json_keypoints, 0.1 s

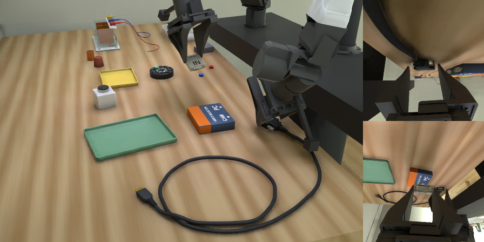R 383 -33 887, -10 44 -89, -99 -11 6, 39. L 255 142 776, 0 -74 -67, 100 6 -6, 60. Camera 723 853 1230, -29 -83 -48, -94 34 -2
{"right": {"points": [394.9, -85.7, 994.3, 412.4, -29.6, 885.6, 353.6, -36.1, 888.9]}, "left": {"points": [254.8, 231.1, 856.0, 295.1, 144.3, 773.4, 215.3, 139.7, 778.1]}}

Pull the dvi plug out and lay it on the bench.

{"right": {"points": [402.5, -82.1, 996.2, 418.3, -24.1, 889.4, 369.2, -27.7, 891.6]}, "left": {"points": [252.5, 231.9, 871.8, 292.3, 145.1, 788.8, 212.6, 140.5, 793.9]}}
